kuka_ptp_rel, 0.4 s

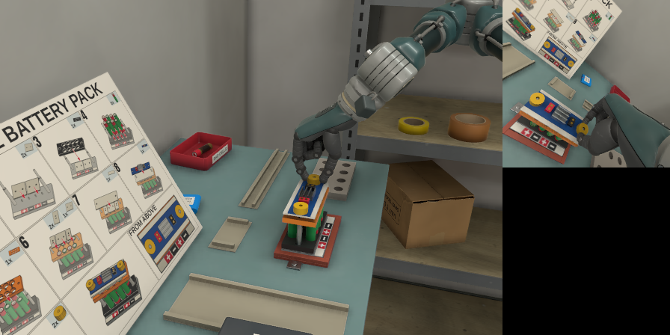R joints 115 61 -113 135 60 -72 80, 455 -148 101, 0 -1 -100, 100 2 0, 8, tips 15 30 124, 15 61 125, 6 45 63, -10 42 56, -22 42 51. Torso joints 626. Base. Camera 289 666 517, 30 -85 -44, -94 -33 0

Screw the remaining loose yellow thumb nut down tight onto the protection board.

PTP_REL {A1 -1.32, A2 -10.47, A3 1.66, A4 -2.06, A5 3.23, A6 -17.86, A7 29.19}
GRIP(0.0)
SET_torso({t1 0.8})
